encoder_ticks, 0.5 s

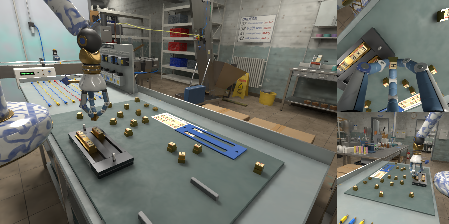R joints -57 35 -67 137 56 43 -77, 380 7 92, -1 4 -100, 91 42 1, 15, tips 0 -16 146, 15 9 146, -11 7 144. Torso joints 590. Base. Camera 178 -646 346, 61 71 -35, 77 -64 4
1395,2446,1288,3609,2684,2536,1173,15,0,-16,146,15,9,146,-11,7,144,590,0,0,2048

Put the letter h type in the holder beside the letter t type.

1623,2540,1245,3595,2774,2643,1387,0,0,-9,143,5,1,141,-5,4,141,590,0,0,2048
